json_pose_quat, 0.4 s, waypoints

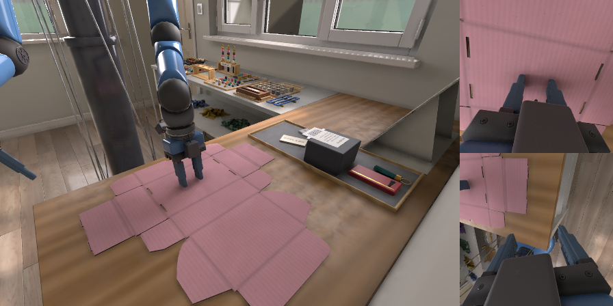R 451 -322 875, 8 41 -91, 27 -89 -37, 75. L 520 24 777, 15 0 -99, 2 -100 0, 40. Base. Camera 963 -205 1158, -66 54 -53, 64 77 0
{"right": {"position": [0.451, -0.322, 0.875], "rotation": [0.201, -0.969, -0.127, -0.070], "gripper": 0.075}, "left": {"position": [0.520, 0.024, 0.777], "rotation": [0.001, -0.997, -0.009, -0.073], "gripper": 0.040}, "base": [0.000, 0.000, 0.000]}

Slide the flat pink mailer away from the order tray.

{"right": {"position": [0.434, -0.221, 0.858], "rotation": [0.358, -0.912, -0.157, -0.123], "gripper": 0.066}, "left": {"position": [0.483, 0.027, 0.769], "rotation": [0.001, -0.998, -0.010, -0.067]}}
